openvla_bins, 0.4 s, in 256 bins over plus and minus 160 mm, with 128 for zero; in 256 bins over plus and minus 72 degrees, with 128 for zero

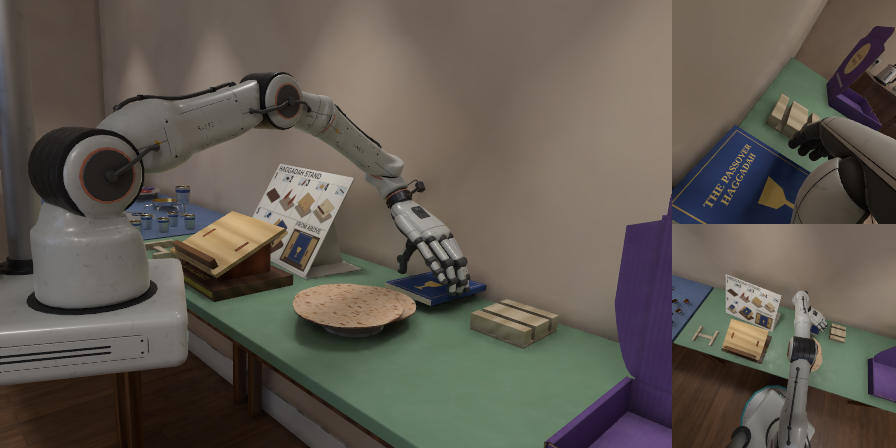R 228 133 1217, 5 98 22, 60 15 -78, 136, tips 21 -29 167, 30 162 168, 6 163 170, -17 163 164, -40 160 137. Base. Camera 419, 4 -98 -20

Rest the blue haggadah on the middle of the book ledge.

127 138 131 128 128 128 255 128 128 128 128 128 128 128 128 128 128 128 128 128 128 128 128 128 128
